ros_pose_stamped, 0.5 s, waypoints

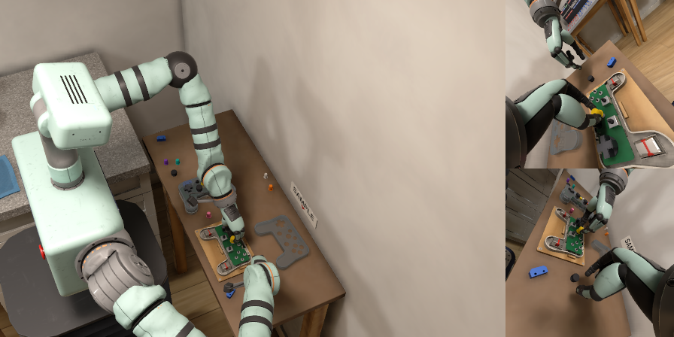R 372 -189 65, 0 0 -100, 51 86 0, 12, tips 13 22 104, 13 57 106, 5 37 62. L 373 -41 50, -1 0 -100, -25 97 0, 3, tips 13 -27 104, 13 -49 106, 5 -37 54. Base. Camera 4 -836 1452, 29 55 -78, 90 -43 3
right_pose: {position: {x: 0.3716, y: -0.1893, z: 0.0646}, orientation: {x: -0.264, y: -0.965, z: -0.001, w: 0.001}}
right_gripper: {position: 0.0124}
right_thumb: {thumb_x: 0.0125, thumb_y: 0.0218, thumb_z: 0.1043}
right_index: {index_x: 0.0128, index_y: 0.0566, index_z: 0.1055}
right_middle: {middle_x: 0.0054, middle_y: 0.0370, middle_z: 0.0621}
left_pose: {position: {x: 0.3730, y: -0.0407, z: 0.0503}, orientation: {x: 0.127, y: -0.992, z: -0.001, w: 0.003}}
left_gripper: {position: 0.0032}
left_thumb: {thumb_x: 0.0128, thumb_y: -0.0272, thumb_z: 0.1043}
left_index: {index_x: 0.0132, index_y: -0.0490, index_z: 0.1056}
left_middle: {middle_x: 0.0053, middle_y: -0.0370, middle_z: 0.0539}
base: {forward: 0.0000, left: 0.0000, turn_left: 0.000}

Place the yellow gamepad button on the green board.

right_pose: {position: {x: 0.3714, y: -0.1873, z: 0.0636}, orientation: {x: -0.264, y: -0.965, z: 0.000, w: 0.001}}
right_gripper: {position: 0.0125}
right_thumb: {thumb_x: 0.0127, thumb_y: 0.0222, thumb_z: 0.1050}
right_index: {index_x: 0.0127, index_y: 0.0568, index_z: 0.1055}
right_middle: {middle_x: 0.0054, middle_y: 0.0370, middle_z: 0.0622}
left_pose: {position: {x: 0.3733, y: -0.0395, z: 0.0493}, orientation: {x: 0.127, y: -0.992, z: -0.006, w: 0.004}}
left_gripper: {position: 0.0000}
left_thumb: {thumb_x: 0.0136, thumb_y: -0.0355, thumb_z: 0.1017}
left_index: {index_x: 0.0143, index_y: -0.0404, index_z: 0.1025}
left_middle: {middle_x: 0.0052, middle_y: -0.0370, middle_z: 0.0537}
base: {forward: 0.0001, left: 0.0000, turn_left: 0.000}
